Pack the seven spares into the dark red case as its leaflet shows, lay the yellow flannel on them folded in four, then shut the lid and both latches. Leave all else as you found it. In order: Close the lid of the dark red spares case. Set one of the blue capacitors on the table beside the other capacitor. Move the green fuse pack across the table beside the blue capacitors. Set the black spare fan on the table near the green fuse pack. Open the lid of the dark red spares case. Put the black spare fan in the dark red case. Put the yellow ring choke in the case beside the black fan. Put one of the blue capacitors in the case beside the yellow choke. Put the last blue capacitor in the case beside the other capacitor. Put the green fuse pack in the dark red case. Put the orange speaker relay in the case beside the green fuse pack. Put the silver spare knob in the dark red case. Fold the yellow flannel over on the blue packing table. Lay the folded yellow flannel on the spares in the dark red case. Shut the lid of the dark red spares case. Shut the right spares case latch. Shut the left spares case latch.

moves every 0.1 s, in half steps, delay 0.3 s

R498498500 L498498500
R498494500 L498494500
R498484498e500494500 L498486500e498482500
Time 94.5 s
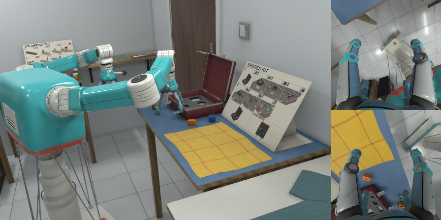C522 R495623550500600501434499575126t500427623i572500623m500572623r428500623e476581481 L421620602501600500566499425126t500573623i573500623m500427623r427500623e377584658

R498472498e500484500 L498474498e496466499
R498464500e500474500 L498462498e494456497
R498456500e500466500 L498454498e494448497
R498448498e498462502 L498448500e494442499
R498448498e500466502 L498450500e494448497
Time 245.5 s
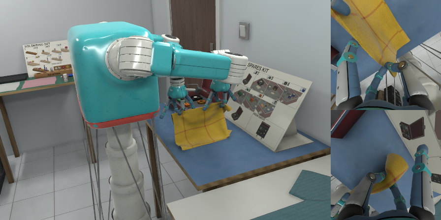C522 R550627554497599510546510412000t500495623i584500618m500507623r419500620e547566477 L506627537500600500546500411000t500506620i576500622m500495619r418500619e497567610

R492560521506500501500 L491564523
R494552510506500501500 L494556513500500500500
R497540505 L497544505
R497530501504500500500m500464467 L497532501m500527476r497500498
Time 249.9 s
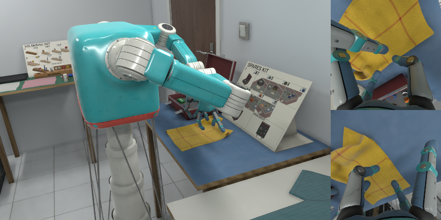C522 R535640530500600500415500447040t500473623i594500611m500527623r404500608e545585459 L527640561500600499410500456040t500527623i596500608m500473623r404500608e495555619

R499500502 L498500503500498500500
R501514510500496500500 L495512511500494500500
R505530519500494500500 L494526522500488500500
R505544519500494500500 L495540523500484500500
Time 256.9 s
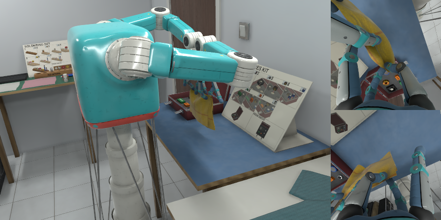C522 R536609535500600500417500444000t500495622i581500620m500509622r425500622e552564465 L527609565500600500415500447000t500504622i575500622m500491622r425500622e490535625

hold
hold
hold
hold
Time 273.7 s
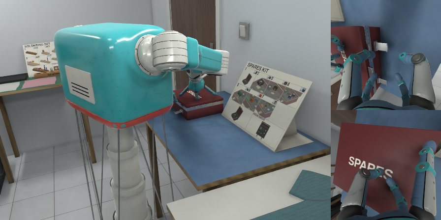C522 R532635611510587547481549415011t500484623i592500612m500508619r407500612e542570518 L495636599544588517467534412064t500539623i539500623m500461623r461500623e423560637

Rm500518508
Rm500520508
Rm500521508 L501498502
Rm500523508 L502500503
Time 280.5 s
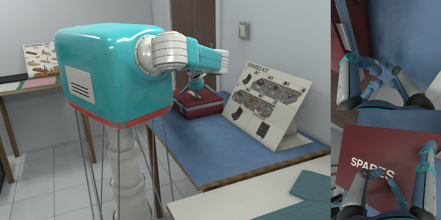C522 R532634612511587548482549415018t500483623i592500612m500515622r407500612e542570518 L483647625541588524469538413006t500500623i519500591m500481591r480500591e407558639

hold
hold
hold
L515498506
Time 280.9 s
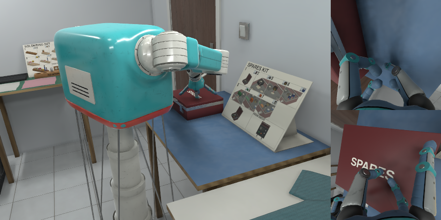C522 R532634612510587548482549415018t500483623i592500612m500515622r407500612e542570518 L483652627540588524467539414006t500500623i519500591m500481591r480500591e408561638

L530498512
L535498513
L531496511
L515482506500498500500
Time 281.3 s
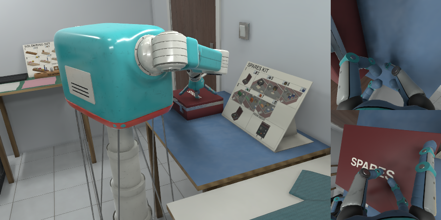C522 R532634612511587548482549415018t500483623i592500612m500515622r407500612e542570518 L484652627540588524467539414006t500500623i519500591m500481591r480500591e409561638

L500470500497494500500e494478505
L496466498492484496500e488480504
L500470500490476493500e490486503
L505474504487470493500
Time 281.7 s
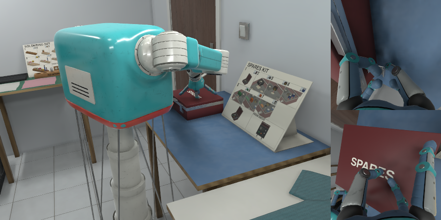C522 R532634612510587548482549415018t500483623i592500612m500515622r407500612e542570518 L489650629540588524468539414006t500500624i519500591m500481591r480500591e413561638

L511476504487470493500
L514478505487470493500t500500499
L516480505487470493500
L519484508490476493500
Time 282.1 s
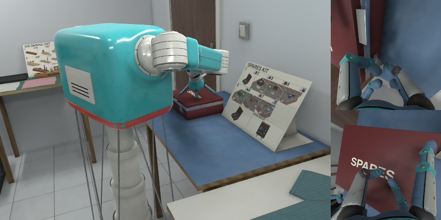C522 R532634612510587548482549415018t500483623i592500612m500515622r407500612e542570518 L489644629540588524484533407006t500500624i519500591m500481591r480500591e411557639

L519488508494484495500
L516492505496492498500
L512496503t500499500
L511498504
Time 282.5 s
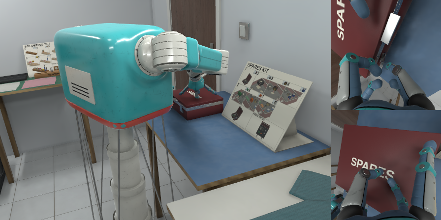C522 R532634612510587548482549415018t500483623i592500612m500515622r407500612e542570518 L493640631540588524506524403006t500500623i519500591m500481591r480500591e411557639

L512498506502500499500
L516498508
L515500506
Lt500501501
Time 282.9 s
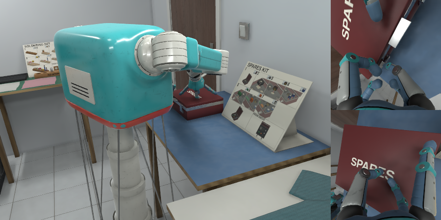C522 R532634612511587548482550415018t500483623i592500612m500515622r407500612e542570518 L495639631540589524509522403006t500500623i519500591m500481591r480500591e413558639

R500518493 L512498506
R500500493 L497496500
R500478490t500495500m500548503 L481490495
R499452476t500487500m500551497 L459472489
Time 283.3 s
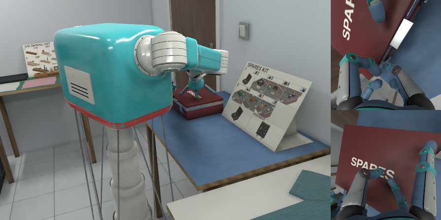C522 R532634612511587548482550415018t500483623i592500612m500515622r407500612e542570518 L496639631539589524510522403005t500499623i519500591m500481591r480500591e414558638

R497434457t500486500m500543494 L446450489
R495432438m500515495 L454432495500500500500
R495442425m500478500 L468426502
R495456425m500468501 L478432504
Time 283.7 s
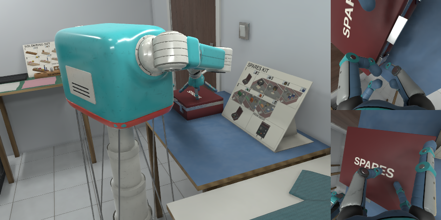C522 R532628610510588547481548414055t500478623i592500612m500547627r407500612e546567516 L491637631540588524510522403006t500500623i519500591m500481591r480500591e409556639

R496464435m500473500 L484440505
R495472448m500485499 L486452505
R498478461 L490462503e485470497
R499488478i502500498 L494478502
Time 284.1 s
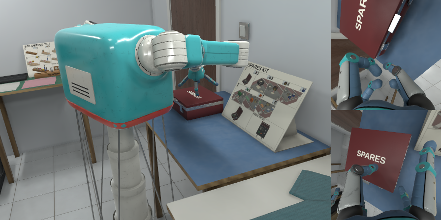C522 R532616595511587548482549415065t500469623i592500612m500547624r407500611e559561506 L484622631540588524510522403006t500500623i519500591m500481591r480500591e399545639

hold
hold
Ri502500498
hold
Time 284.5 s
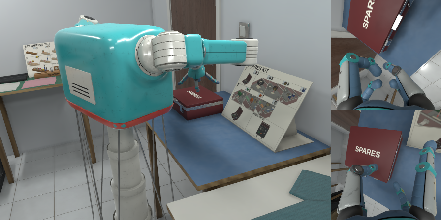C522 R531611587511587548482549415051t500469623i592500612m500533623r407500611e564558501 L482614632540588524510522403006t500500623i519500591m500481591r480500591e395539638

hold
Ri504500497
L498498497
hold
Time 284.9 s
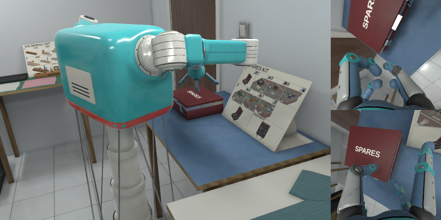C522 R531612587511587547482549415050t500469623i590500614m500532623r407500611e564558501 L482614632540588524509522403006t500500623i519500591m500481591r480500591e396539638

Ri503500497
Ri503500497
Ri503500497
hold
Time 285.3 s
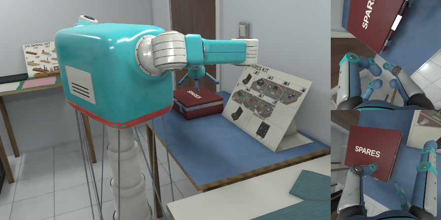C522 R531612587511587547482549415050t500469623i593500611m500532623r407500611e564558501 L482614631540588524509522403006t500500623i519500591m500481591r480500591e395539638

hold
hold
hold
hold
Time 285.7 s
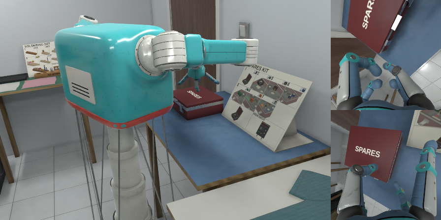C522 R531612587511587547482549415050t500469623i593500611m500532623r407500611e564558501 L482614631540588524509522403006t500500623i519500591m500481591r480500591e395539638

hold
hold
hold
hold
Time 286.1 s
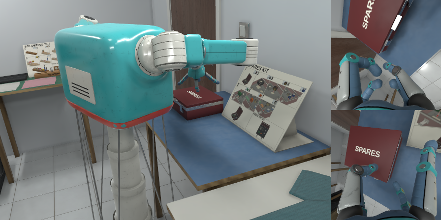C522 R531612587511587547482549415050t500469623i593500611m500532623r407500611e564558501 L482614631540588524509522403006t500500623i519500591m500481591r480500591e395539638

hold
hold
hold
hold
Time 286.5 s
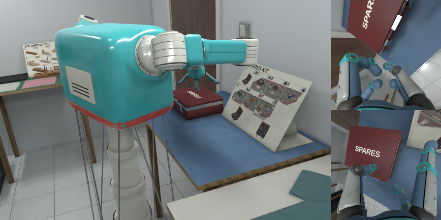C522 R531612587511587547482549415050t500469623i593500611m500532623r407500611e564558501 L482614631540588524509522403006t500500623i519500591m500481591r480500591e395539638

hold
